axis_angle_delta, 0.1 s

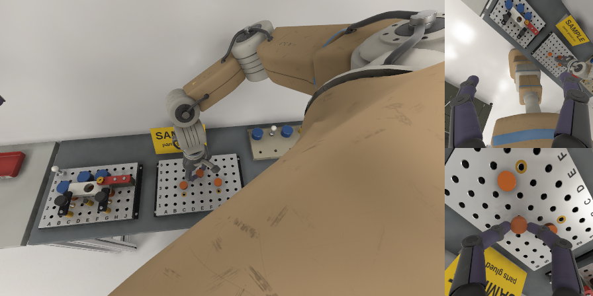R 303 -212 64, 0 0 -100, -4 100 0, 23, tips 0 -20 145, 0 19 146. L 402 77 527, 0 0 -100, 0 -100 0, 126, tips 0 75 146, 0 -74 147. Base. Head -49 60. Camera 60 -52 722, 33 -37 -87, -75 -66 0

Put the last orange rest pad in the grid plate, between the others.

right position: -0.1 0.0 -0.3; gripper: 0.8; thumb: 0.0 0.9 -0.4; index: 0.0 -1.4 -0.5
left position: 0.0 0.0 0.0; rotation: -0.76 -0.64 0.05 0.1
base: 0.0 0.0 0.0
